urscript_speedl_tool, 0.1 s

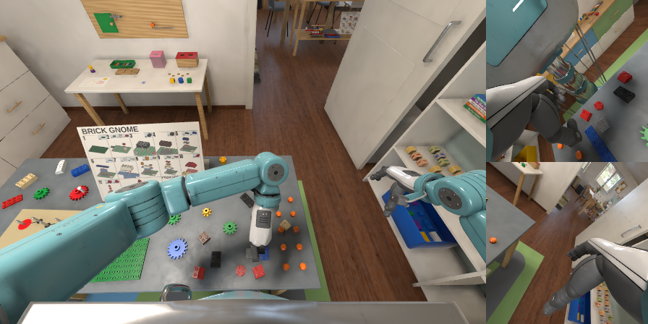R 401 496 275, 0 100 0, 15 0 99, 96, tips 15 -12 123, 21 106 124, 4 106 125. L 38 551 161, 0 100 0, 9 0 100, 26, tips 16 -18 106, 16 -75 107, 6 -43 75. Base. Head 0 52. Camera 714, 0 78 62, 100 0 0

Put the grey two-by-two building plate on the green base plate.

speedl(in_tool([0.001, 0.000, 0.095, 0.00, 0.00, 0.00]), a=5) # right
rq_move(0) # right
set_thumb([0.000, 0.000, 0.000]) # right
set_index([0.000, 0.000, 0.000]) # right
set_middle([0.000, 0.000, 0.000]) # right
speedl(in_tool([0.000, 0.002, 0.092, 0.00, 0.00, 0.00]), a=5) # left
rq_move(186) # left
set_thumb([0.000, 0.000, 0.000]) # left
set_index([0.000, 0.000, 0.000]) # left
set_middle([0.000, 0.000, 0.000]) # left
set_base([0.000, 0.000, 0.00])
set_head([0.00, 0.00])
